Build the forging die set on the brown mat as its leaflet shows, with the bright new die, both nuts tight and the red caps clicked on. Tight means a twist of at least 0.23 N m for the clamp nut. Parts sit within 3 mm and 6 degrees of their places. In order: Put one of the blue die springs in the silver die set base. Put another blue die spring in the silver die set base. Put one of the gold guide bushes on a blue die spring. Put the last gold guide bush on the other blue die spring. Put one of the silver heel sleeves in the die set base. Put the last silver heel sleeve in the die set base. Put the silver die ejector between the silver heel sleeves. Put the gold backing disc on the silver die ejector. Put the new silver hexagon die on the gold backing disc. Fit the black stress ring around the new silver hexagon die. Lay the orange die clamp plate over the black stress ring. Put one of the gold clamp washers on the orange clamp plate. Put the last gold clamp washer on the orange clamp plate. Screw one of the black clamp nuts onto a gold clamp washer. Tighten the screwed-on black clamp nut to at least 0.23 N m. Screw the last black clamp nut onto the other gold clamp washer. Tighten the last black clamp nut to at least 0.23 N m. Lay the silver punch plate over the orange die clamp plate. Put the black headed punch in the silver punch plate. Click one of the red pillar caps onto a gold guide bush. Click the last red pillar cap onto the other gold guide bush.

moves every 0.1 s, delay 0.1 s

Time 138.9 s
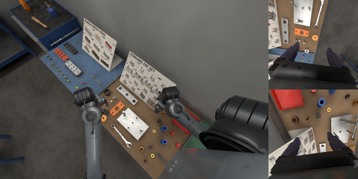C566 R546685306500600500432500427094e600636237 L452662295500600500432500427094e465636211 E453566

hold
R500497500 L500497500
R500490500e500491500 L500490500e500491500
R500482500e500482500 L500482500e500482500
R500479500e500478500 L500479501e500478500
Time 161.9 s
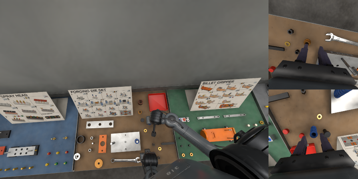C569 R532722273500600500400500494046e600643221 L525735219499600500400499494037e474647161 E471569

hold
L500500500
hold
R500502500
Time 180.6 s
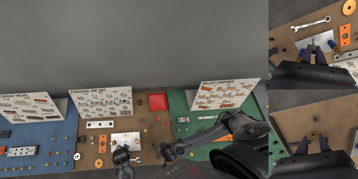C569 R549741227500600500400500494038e614634263 L485716227500600500410500545019e454645151 E471569

L501516501
L500520501
R500500500 L499529501
L499535500
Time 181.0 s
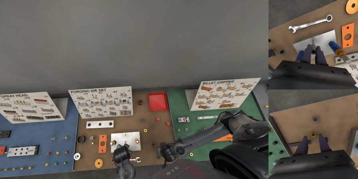C569 R549741226500600500400500494038e614634263 L485725227500600499411500545019e466644149 E471569

L499532500
L499524500
L499512500
L500503500
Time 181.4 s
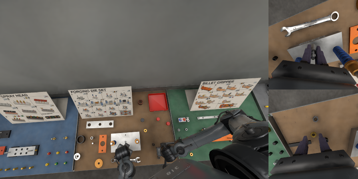C569 R549741226500600500400500494038e614634263 L485737227500600500410500545019e474643149 E471569

hold
hold
L499500500500500500515
hold
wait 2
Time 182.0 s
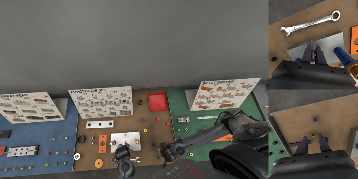C569 R549741226500600500400500494038e614634263 L485737227500600500411500545022e474643149 E471569

hold
L501497500
L500485500
L499472501
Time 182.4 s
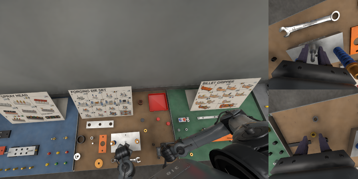C569 R549741227500600500400500494038e614634263 L485736227500600500410500544034e473643149 E471569

L495461500500501500500
L489458498500502500500
L473472496500506500500
L458488496499511500500
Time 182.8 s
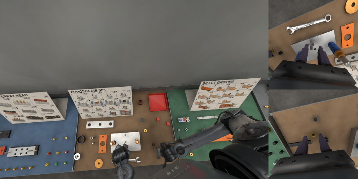C569 R549741227500600500400500494038e614634263 L481720227500600501412500547034e459643146 E471569

L452498497499515500500
L452502501500516500500
L454507504500517500500
L456511507500518500500
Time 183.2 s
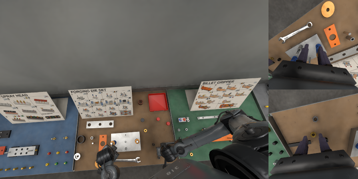C569 R549741226500600500400500494038e614634263 L460719227500600500424500565034e469641142 E471569

L458512510500517500500
L460512513501517501500
L460513518501517501500
L459513521500517500500e494513536
